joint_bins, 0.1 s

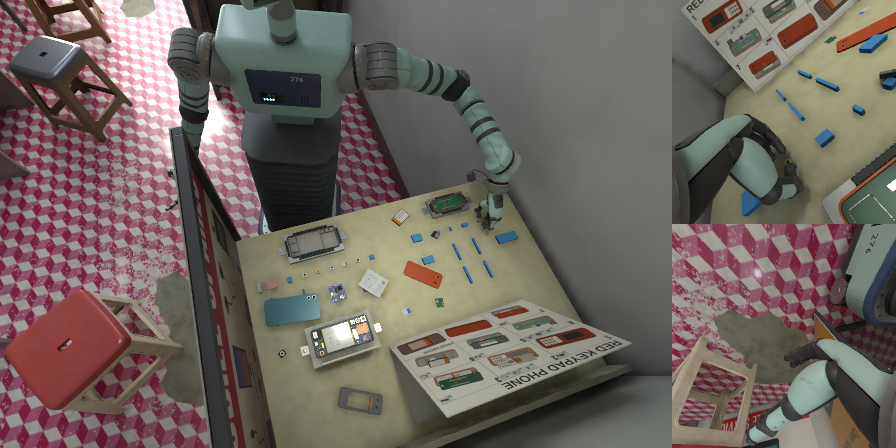R joints -11 18 7 38 -35 29 -106, 185 -491 469, 81 -51 -27, 3 50 -87, 81, tips 13 -10 103, 18 89 104, 3 90 105. L joints -26 58 32 95 90 -60 16, 321 614 829, 5 -13 -99, -95 -33 0, 9, tips 15 -24 90, 15 -54 91, 5 -37 62. Torso joints 229. Base. Camera 789 121 1759, -42 4 -91, -3 100 6

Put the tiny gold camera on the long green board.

128 128 128 128 128 128 128 255 128 128 128 128 128 128 128 128 128 128 128 128 128 128 128 128 28 128 128 128 128 128 128 128 128 128 128 128 128 128
